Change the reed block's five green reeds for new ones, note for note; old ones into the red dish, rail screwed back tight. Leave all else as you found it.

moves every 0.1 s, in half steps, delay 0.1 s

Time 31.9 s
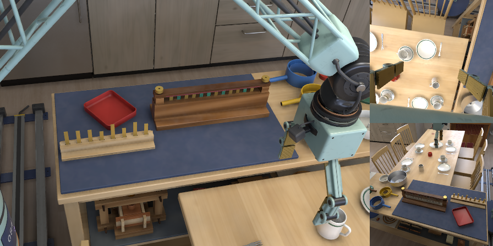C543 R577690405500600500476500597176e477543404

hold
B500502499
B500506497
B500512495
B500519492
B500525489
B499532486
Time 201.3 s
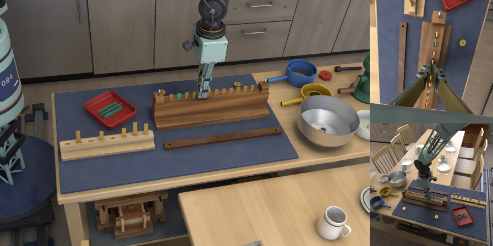C543 R529737541500600500475500597002e452563553

hold
hold
R500478500
R500456500
R500438500
R500434500
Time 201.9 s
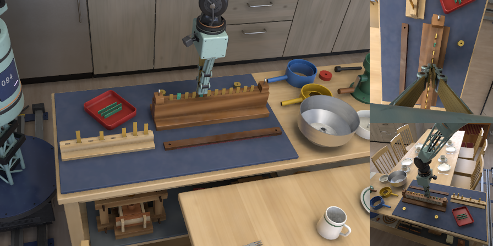C543 R529729541501600500475500597001e448559553

R500424500
R498412500
R486420500
R473436502
R463460502497494508500
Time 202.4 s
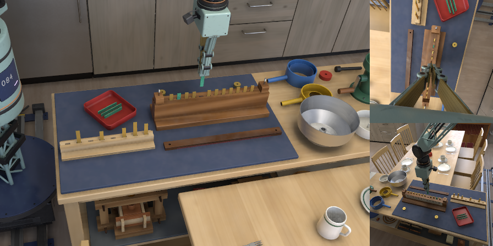C543 R526710541501600500475500597001e437548555

R455480503494490515500
R437498502491486521500
R413504502490482525500
R392506503490480525500
R386508504487480528500
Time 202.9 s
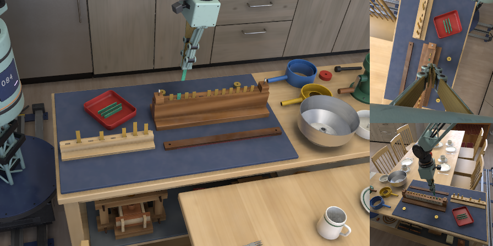C543 R508708542487599493463502593001e433544559

R384512506487478530500
R388518505487478532500
R388528505487478532500
R392536503487478530500
R396546504486482526500
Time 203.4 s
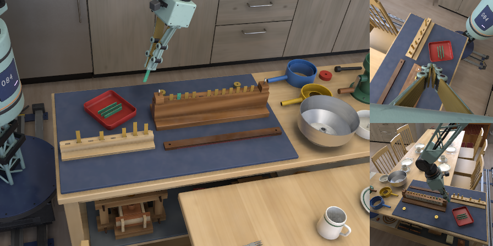C543 R479713543468592478445501584001e433543566

R400556505487484520500
R406566503487486518500
R412572504489486517500
R420576504489486517500
R426574505490488515500
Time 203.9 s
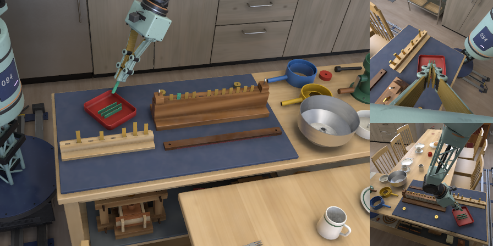C543 R456730544458583463434500575001e443552574

R445558503492490511500
R463538502495494507500
R480518501
hold
hold
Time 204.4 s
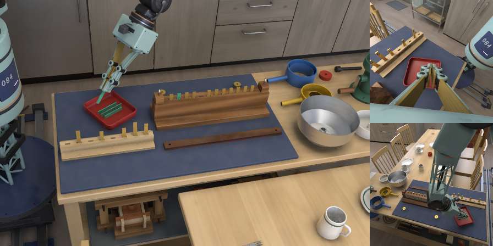C543 R447739545456579457431500572001e450560579

hold
R500516500500498500500
R500532500
R500538500
R500530500
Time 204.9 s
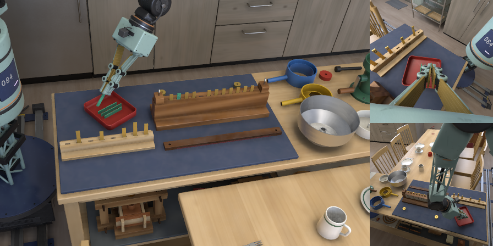C543 R447744544455578457430500572001e453564579

R500516500
hold
hold
R500500500
R500500500500500500512
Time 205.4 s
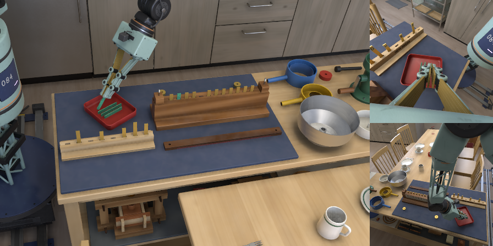C543 R447746544456579457430500571001e454565579

R500500500
hold
hold
hold
hold
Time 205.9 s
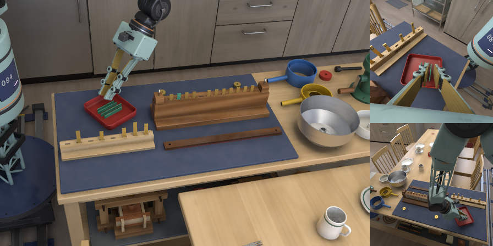C543 R447746544456579457430500571018e454565579

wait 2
R505482495503506494500
R510460489508510489500
R518436478511516481500
R525428471514520478500
R534432463514522476500
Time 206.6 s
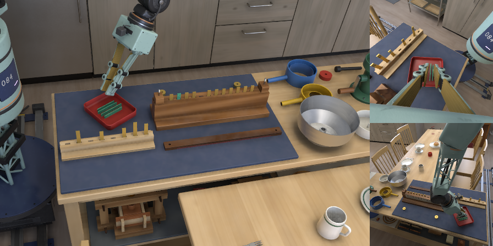C543 R451735541462586466438503578018e442552570

R537442455514522476500
R541460456512520478500
R539472456511518480500
R549486447512518478500
R559494432514520476500
